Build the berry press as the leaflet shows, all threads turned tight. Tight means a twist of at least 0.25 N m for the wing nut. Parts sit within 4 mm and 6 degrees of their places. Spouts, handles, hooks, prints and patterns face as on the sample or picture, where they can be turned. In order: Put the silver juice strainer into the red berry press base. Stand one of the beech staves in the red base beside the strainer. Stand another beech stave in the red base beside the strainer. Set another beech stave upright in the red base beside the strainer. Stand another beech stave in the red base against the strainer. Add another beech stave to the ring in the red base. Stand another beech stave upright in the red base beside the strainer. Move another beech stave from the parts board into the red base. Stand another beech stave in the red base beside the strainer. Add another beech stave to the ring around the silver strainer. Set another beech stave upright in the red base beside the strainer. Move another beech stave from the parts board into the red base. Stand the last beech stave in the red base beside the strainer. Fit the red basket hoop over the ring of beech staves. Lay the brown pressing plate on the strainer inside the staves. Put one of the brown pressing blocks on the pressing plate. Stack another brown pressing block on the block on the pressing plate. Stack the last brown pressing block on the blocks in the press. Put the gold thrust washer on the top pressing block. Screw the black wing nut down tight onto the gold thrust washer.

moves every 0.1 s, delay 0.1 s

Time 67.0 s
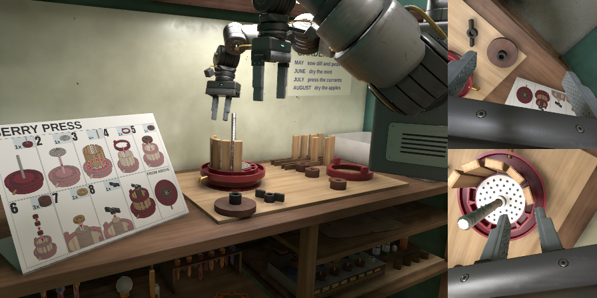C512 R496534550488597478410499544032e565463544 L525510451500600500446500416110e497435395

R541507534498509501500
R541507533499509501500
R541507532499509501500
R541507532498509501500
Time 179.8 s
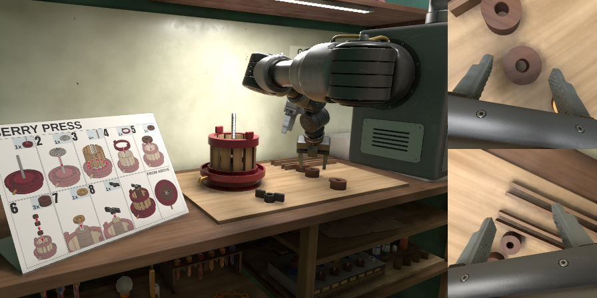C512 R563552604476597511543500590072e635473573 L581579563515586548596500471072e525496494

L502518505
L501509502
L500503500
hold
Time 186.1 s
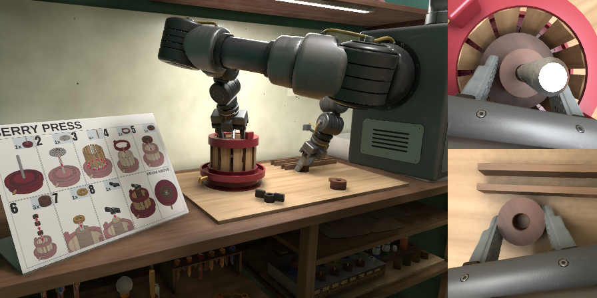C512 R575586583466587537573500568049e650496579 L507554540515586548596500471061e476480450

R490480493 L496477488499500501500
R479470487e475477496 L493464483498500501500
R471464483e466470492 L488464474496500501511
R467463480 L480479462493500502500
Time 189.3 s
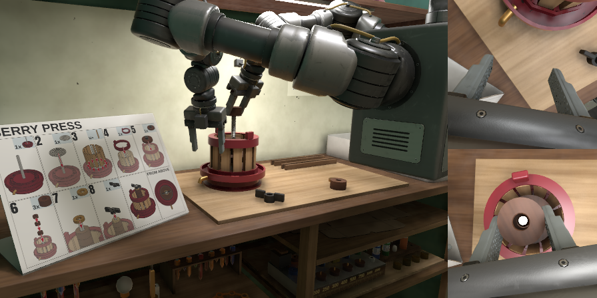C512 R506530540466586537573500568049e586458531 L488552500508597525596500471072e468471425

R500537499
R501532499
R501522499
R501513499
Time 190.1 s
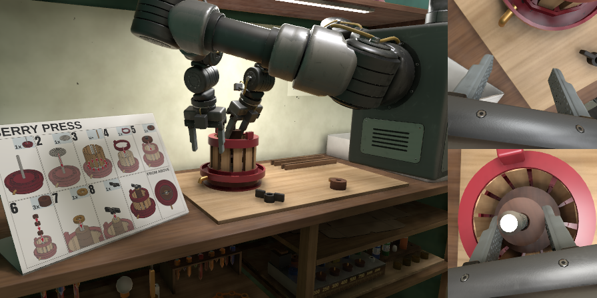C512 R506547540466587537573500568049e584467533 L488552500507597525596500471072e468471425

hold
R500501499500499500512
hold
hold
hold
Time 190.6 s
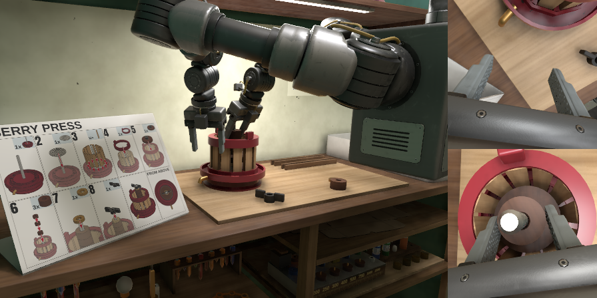C512 R506547539466587536573500569061e584467533 L488552500508597525596500471072e468471425

R502496499
R505489496
R508477493
R512464491499498499500
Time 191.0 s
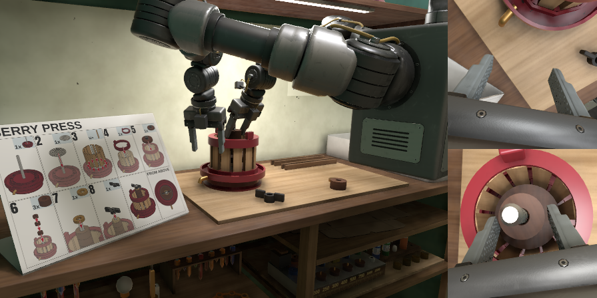C512 R507544538466587536572500569061e585465533 L488552501508597525596500471072e468471425

R522465495498493498500e524469511 L504500501
R535480502497487496500 L512502503501500500500
R542496512496483495500 L525504506502500500500
R542507520496482495500 L539506510502500499500
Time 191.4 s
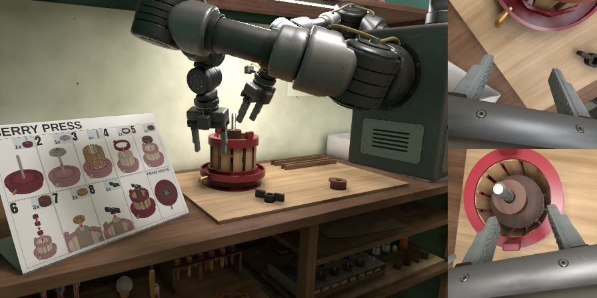C512 R521533538464589528560499580061e599453543 L493553501508596526596500471072e469471427

R535512528496482494500 L548508512503500499500
R525513536496482494500 L551509512503500499500
R520516540497482494500 L552509511504500499500e512502533
R520521539497482494500 L552509511504500498500e515501535
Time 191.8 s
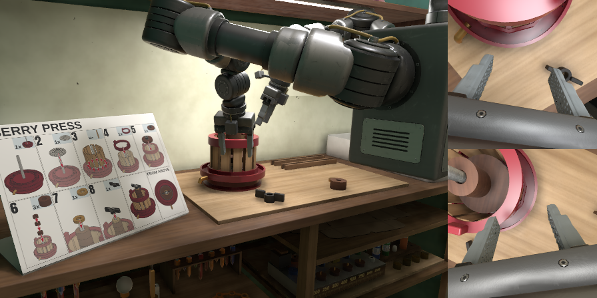C512 R532537551466593515539499592061e611456555 L511556506509595530596501471072e471473436

R524524536498482494500 L553509512503500498500
R527526531499483494500 L552509512503500499500
R524524523499485495500 L552509512504500499500
R518519515499489496500 L553509512504500499500
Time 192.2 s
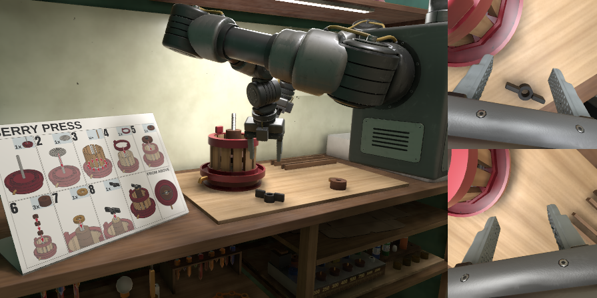C512 R542548565472596505514500599061e620462564 L534560511510593535596501471072e478474452

R510510508500494498500 L552510511503500498500
R504504503 L552510511503500498500e537506541
L552510512504500499500e541504540
L551510512504500499500
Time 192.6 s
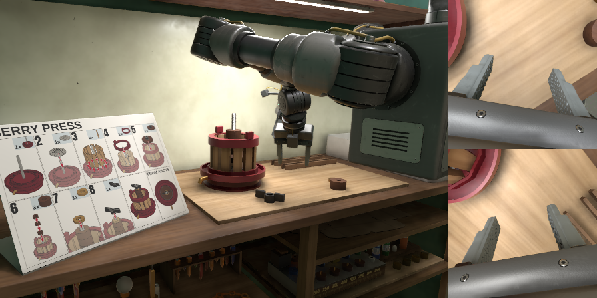C512 R546552568474597502506500600061e623465566 L556564517512591539596500471072e492477471

L552511512504500499500
L552512512504500499500
L550513512504500499500
L548514512504500499500
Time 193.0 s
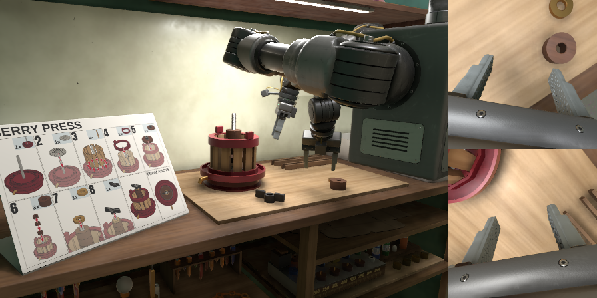C512 R546552568474597502506500600061e623465566 L579569522513589544596500471072e512481487

L539514511503500499500
L525512508502500499500
L513508504
L504504501
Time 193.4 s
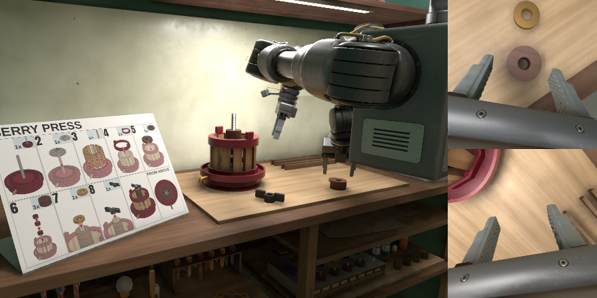C512 R546552568474597502507500600061e623465566 L594575526514587547596500471072e528488494

L500501500
hold
hold
L501507502501500500500
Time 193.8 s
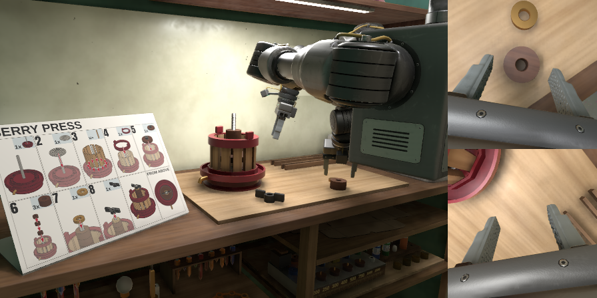C512 R546552568474597502507500600061e623465566 L594575527514587548596500471072e529489495

L502514503
L502521504
L502523506500501499500
L501518504e499512500
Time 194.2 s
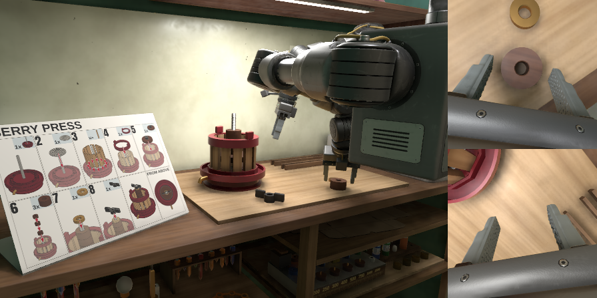C512 R546552568474597502507500600061e623465566 L595583529515586548596500471072e529497495

Re499497499 L500509502e501505500
L501503501
hold
L500501499
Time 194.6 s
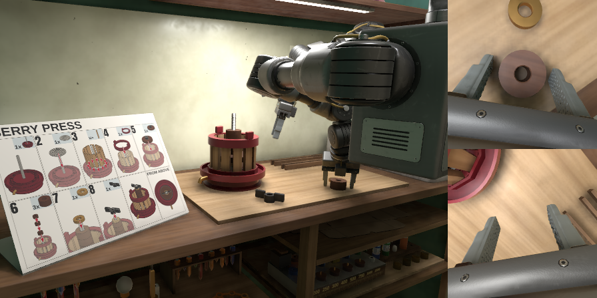C512 R546552568474597502507500600061e623464566 L595586529515586548596500471072e529498495

L499499500500500500460
R500500500 L500500500500500500460
L500500500500500500460
hold
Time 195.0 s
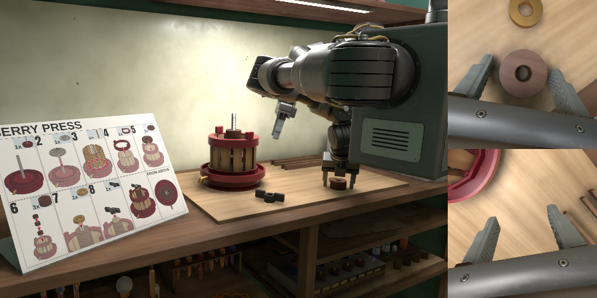C512 R546552568474597502507500600061e623464566 L595586529515586548596500471065e529498495

L500500500500500500460
L500500500500500500490
R501500499 L500499500500500500490
R507503497500498500500 L497492500500500500490
R515506494500496500500 L492484500
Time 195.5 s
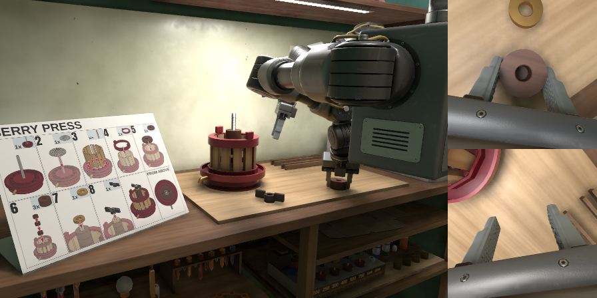C512 R546552568474597502507500600061e623464566 L595586529515586548596500471051e529498495

R527511489500493499500 L480475503
R537515484500490499500 L468467505
R543518482500488498500 L460463505
R545519481500487498500 L459463505
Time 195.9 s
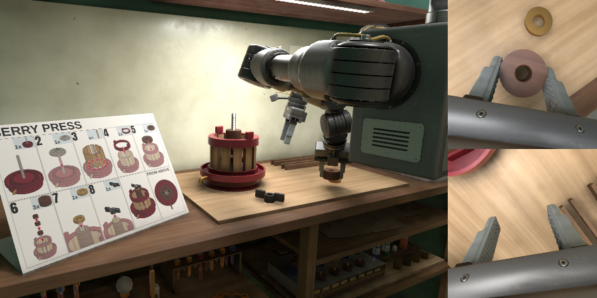C512 R557556564474597500497499600061e631465570 L587576530515586548596500471051e520489492

R546520481500486499500 L459463505
R547521481499486499500e531507508 L458463505
R545521481499487498500e527508506 L458464506
R544522481500487498500e526511506 L457463506
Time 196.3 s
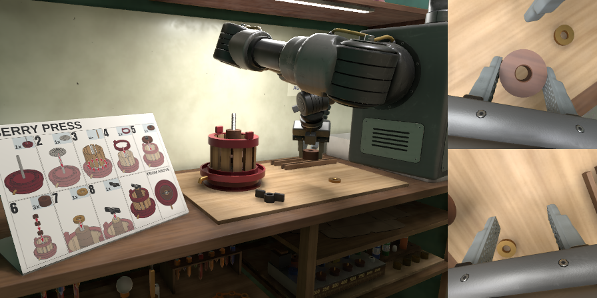C512 R576565556477597495477499597061e645469574 L569560532515586548596500471051e504477481

R541523482500487498500e525517507 L458465505
R538523484500487499500e525525507 L458465506
R528521488500490499500e518525506 L457465506
R515516493500493499500 L457464506
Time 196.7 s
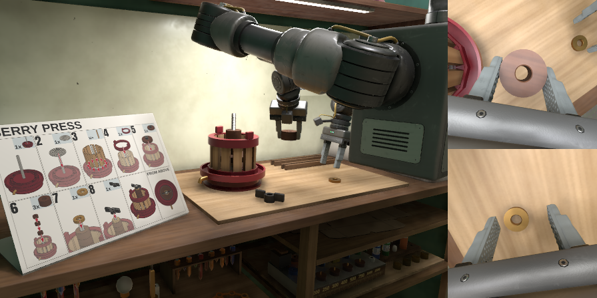C512 R596576548480598491456500590061e658479578 L548542535515586548596500471051e489466464

R505508497 L456466505
L454467505
L454468506e491485476
L454471506
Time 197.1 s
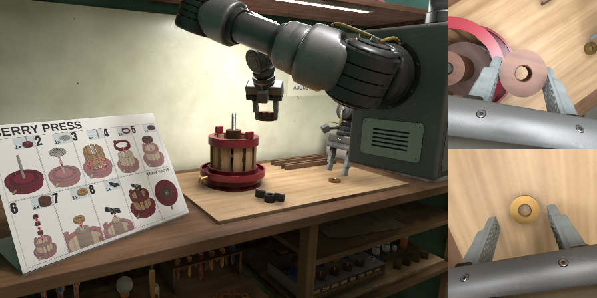C512 R598579547482598490452500588061e659481578 L531529537515586548596500471051e484462455

L454478506
L454487506
L468501504
L483511502
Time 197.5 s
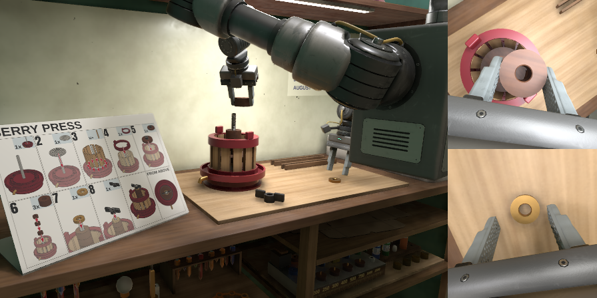C512 R598579547482598490453500588061e659481578 L510519539515586548596500471051e481459446

L495510501
L500504501
R500500500
hold
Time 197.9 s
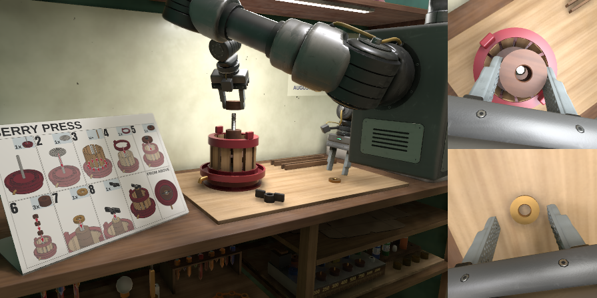C512 R598579547482598490453500588061e659481578 L507523540515586548596500471051e480461446

R500501500
R500505501 L500504501
R500510502 L501508502500499501500
R499515501 L501511502
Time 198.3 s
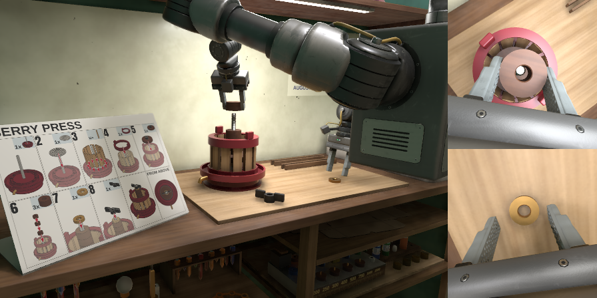C512 R598580547482598490453500588061e659481578 L507524540515586548596500471051e480461447

R498516501 L501512501
R499512500 L500519500
R499506499501500500460 L500526499
R500503499501500500460 L500527499
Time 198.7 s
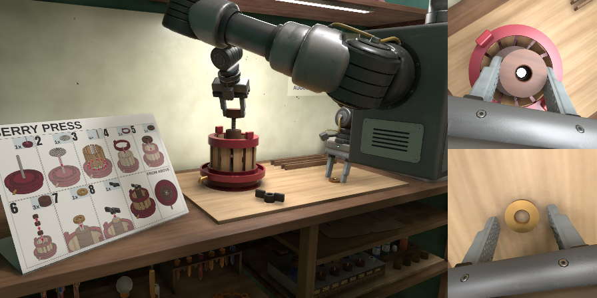C512 R598586547482598490453500588057e657486579 L507533541513587548596501472051e479466448

R500501500500500500460 L500523500
R500500500500500500460 L500516500
R500500500500500500490 L500509500
R500500500500500500490 L500504500
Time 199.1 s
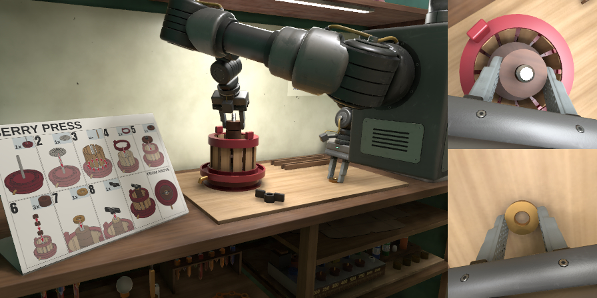C512 R598587547482598491453499588038e657487579 L507540541514587548596501471051e478470449

R500500500500500500490
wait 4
L500502500500500500510
hold
hold
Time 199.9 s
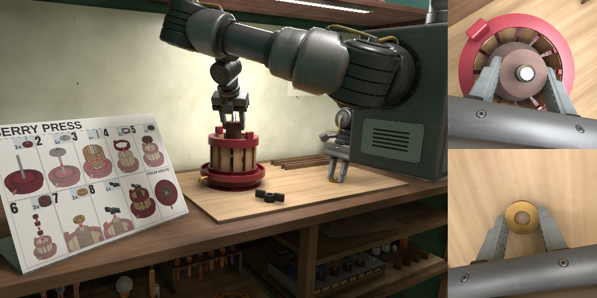C512 R598587547482598491452499588038e656487579 L507540540514586548596500472056e477471449

hold
R500495500 L500495497
R499487500 L498488493
R494474498 L498479488499498500500e500483489
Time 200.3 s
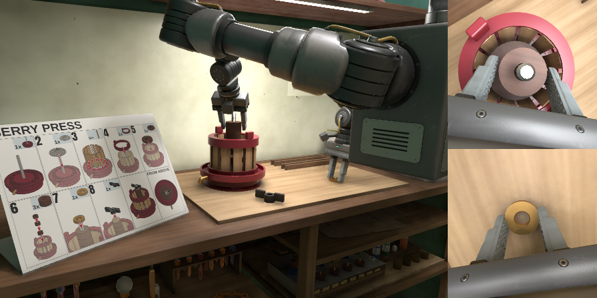C512 R598585547482598491453500588038e657486579 L507539540514586548596500471061e477471449

R486460495 L499470483498495500500e502476487
R476454491 L503475479496490500500
R467457489e472466490 L509492477494486499500
R460463487e464469487 L512507477493483498491
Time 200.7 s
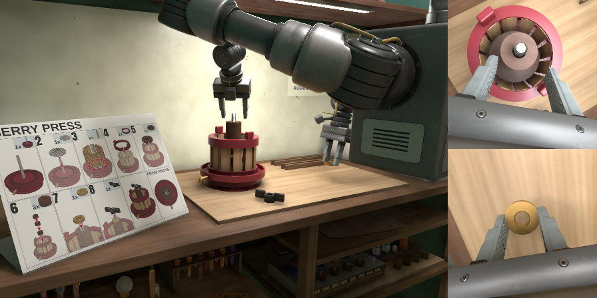C512 R590569545482598491453499588038e653475577 L508529532509588546598499482061e478463444

R456467487e461473485 L513515477493482498500
R454470486e461477484 L514518476492482498500
R453471486e461481482 L516519475492482498500
R452471488e462483480 L516520474492482498500
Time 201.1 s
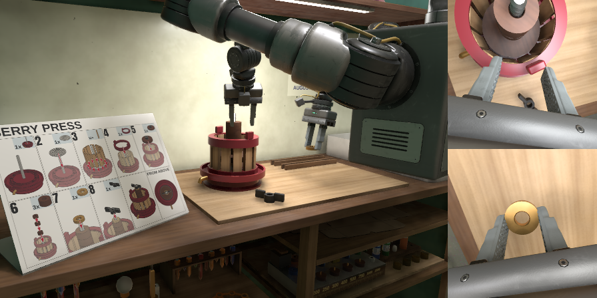C512 R571555539482598491452500588038e637463570 L514536522501593538599495509052e479461446

R451471491e464484479 L515521474493482498500
R450472494e465485477 L515522475493482498500
R451472497e467487476 L515523476492482498500e510501516
R450471500e467488474 L515524476492482498500e513496516
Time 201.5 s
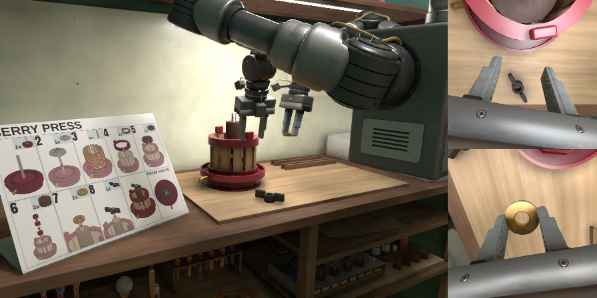C512 R547541535482598490452500588038e617454558 L521546510494597525592495539052e483462453

R450471503e466489471 L515524477493482497500e512497515
R450472505e465491468 L515525477493482497500
R450473507e463494464 L513526478493482497500
R450476509 L512527481493482497500
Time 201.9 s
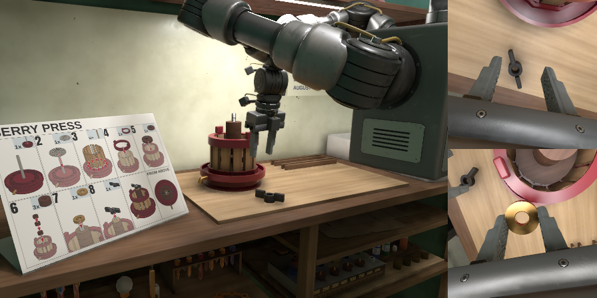C512 R529530536482598490452500588038e606451548 L527556501493599515580497560052e487462458

R450479509 L511528483493482496500
R458486508 L510529485494482496500
R471497505 L508529488495483496500
R484504503 L506526492495485496500
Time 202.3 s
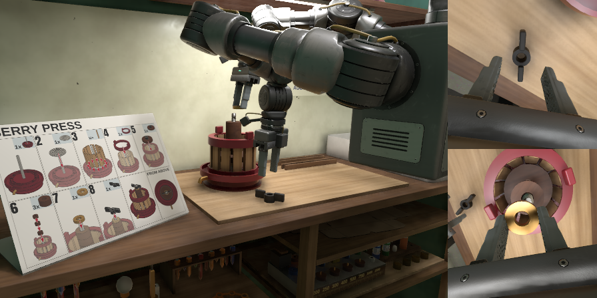C512 R509523539482598490452500588038e588453529 L532568494496600504561499579052e488471464

L504519496497489497500
R500501502 L502512498498494498500
hold
hold
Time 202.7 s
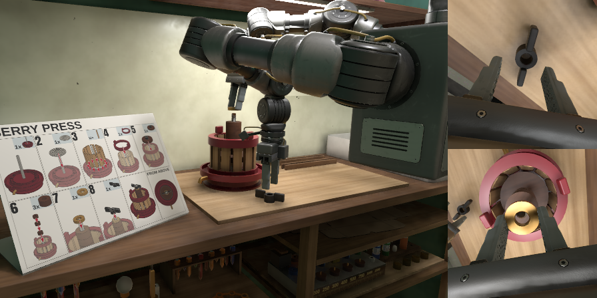C512 R507524540482598490452500588038e584457525 L533576492500600499550501587052e486479465

hold
hold
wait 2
R501500501 L500500500
hold
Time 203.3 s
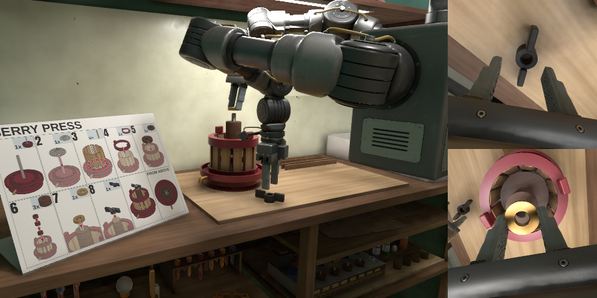C512 R507524539482598490452500588038e584457525 L533575492500600499550501587052e486479465

hold
hold
R499503498 L501507502
R499507497500500501500 L502515503501499500500
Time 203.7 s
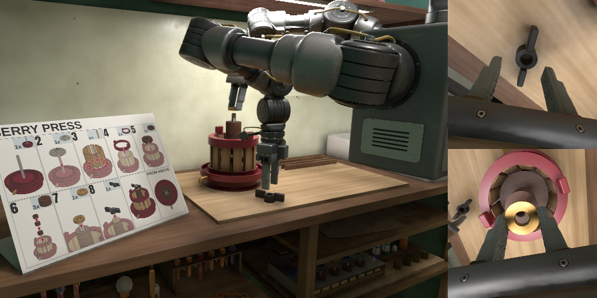C512 R507524540482598491453500588038e584457525 L533576492500600499550501587052e486479465

R499510498 L502522503
R500511500 L501524502
R500514500 L501519501
R500516500 L500510500501500500460
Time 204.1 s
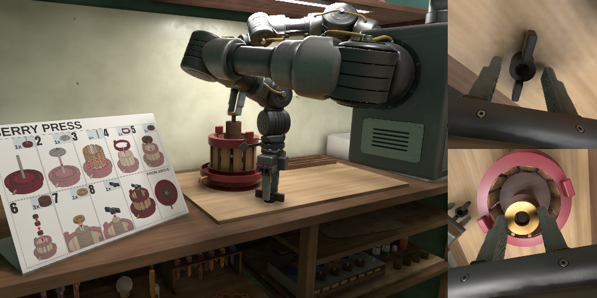C512 R507530539481598490453499588038e584459528 L533586494500600500549500587052e487488468

R501513500 L500503500501500500460
R501508500 L500500500500500500460
R500504499 L501500500500500500460
L500500500500500500468
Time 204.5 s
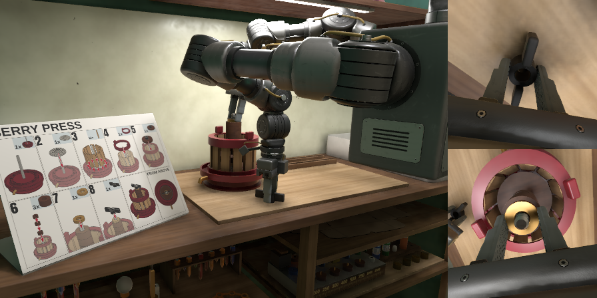C512 R507534539481598490452499588038e584461530 L533586494500600500549500587031e487489468

L500500500
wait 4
R500502500499500500513
hold
hold
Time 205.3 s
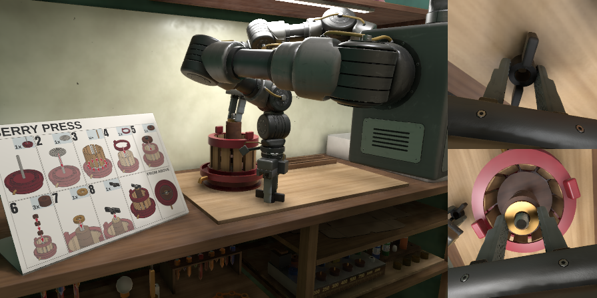C512 R507534539481598490453500588038e584461530 L534586494500600500549500587031e487489468

hold
hold
hold
hold
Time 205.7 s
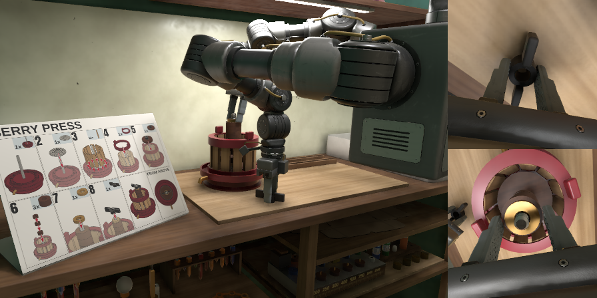C512 R507534539481598490453500588051e584461530 L534586494500600500549500587031e487489468

hold
R501496500 L500495500
R502488501 L500487500500498500500e501486499
R508478505 L500474500500495500500
R518470511 L501459500500492500500
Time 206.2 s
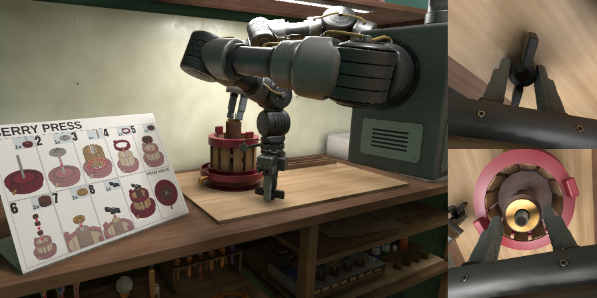C512 R507531539481598490453500588051e585460530 L533583494500600500547500588031e487486467

R528479519500500501500 L501450501500489500500
R537500527 L501446502499488500500
R542518531499500501500 L500445503499487500500e503457485
R542526532 L500445505500487500500e507455484
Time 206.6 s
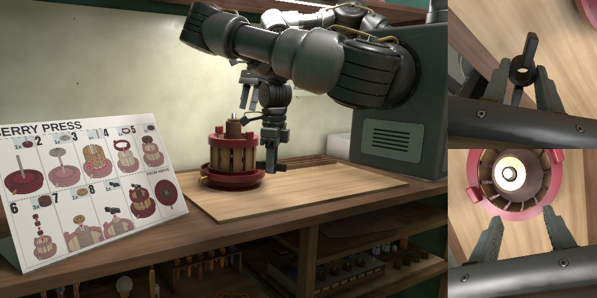C512 R523528550480597490453499588051e600453544 L533558494500600500530500595031e487466462

R540527530499500501500 L500446506500487500500e512450482
R540527528 L499446506500486500500e514452481
R541527528 L499445508500485500500e514460483
R540527529499500501500 L499447513500485500500e515467486
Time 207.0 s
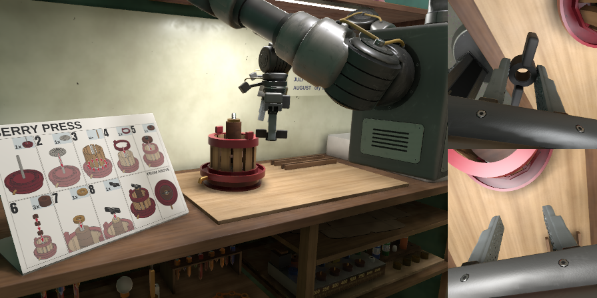C512 R538538562479597489453500588051e613456557 L533538497499600501512499599031e491451456

R539527530 L497455522499484500500e523468493
R539526529 L496466533499483500500e527476505
R535521525500500501500 L491479543500484500500e525490517
R525513518 L484494548501485500500e520503525
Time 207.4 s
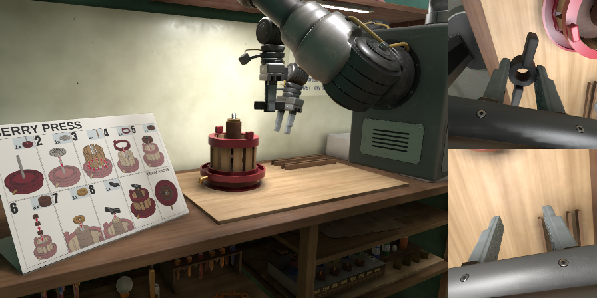C512 R555549574477597488453500588051e628462567 L532520508500600500487500599031e500438453

R513507510 L475504546501486500500e516511527
R504503504 L467507543501486501500e514514527
L462507539501486501500e514516526
L461507536500486501500e515518526
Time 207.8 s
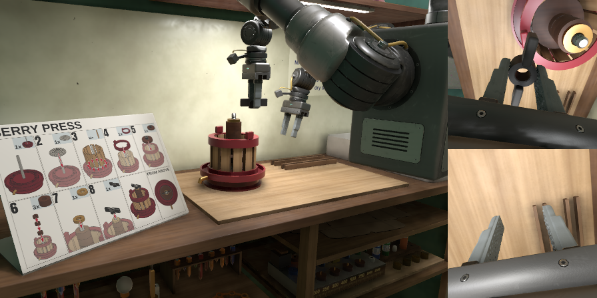C512 R560552578477597488453499588051e634464570 L520521527500600500466500594031e508441464

L467506529500489501500e515517523
L476504520501492501500e512512518
L486503510
L493501503
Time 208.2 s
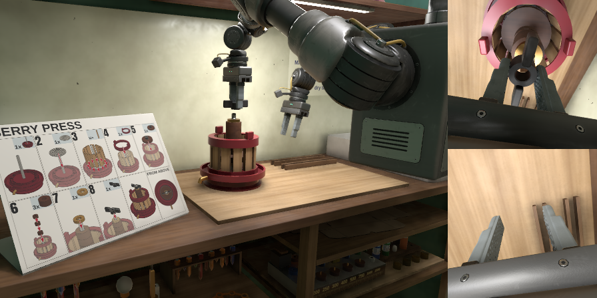C512 R560552578477597488453499588051e634464570 L508523538500600500453500588031e514448474

L498500500500500500500
hold
hold
L501503501
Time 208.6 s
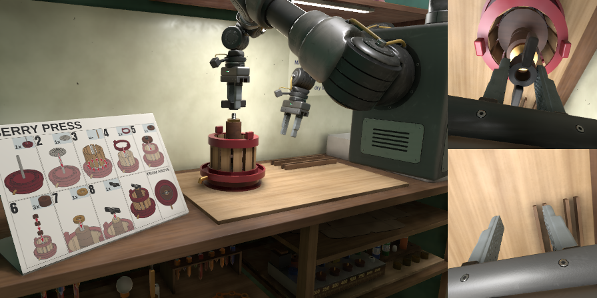C512 R560552578477597488453499588051e634464570 L507523539500600500453500588031e515448475

L502506502
L502507502
L501506501
L500506500
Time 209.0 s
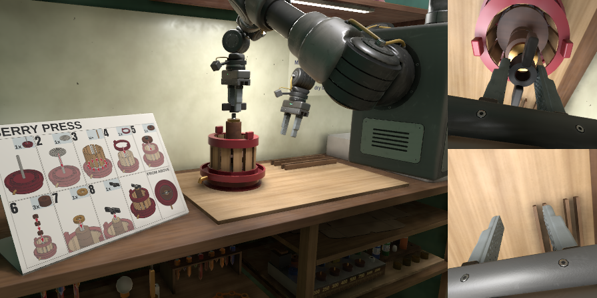C512 R560552578477597488453499588051e634464570 L508526539500600500453500588031e515450476

L500506500
L500505500
L501505500499503500500
L501503500499522500500
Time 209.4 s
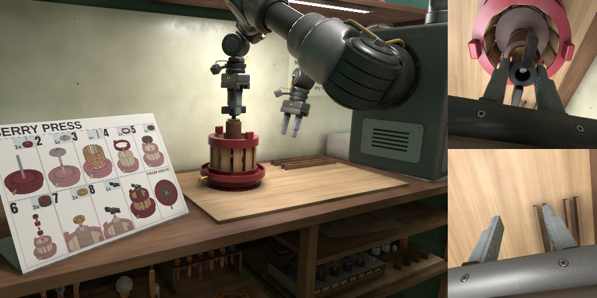C512 R560552578477597488453499588051e634464570 L507528540500600500453500588031e514451476

L501503500500544500500
L501503500500554500500
L501503500500556500500e501497499
L501503500500557500500e499502501
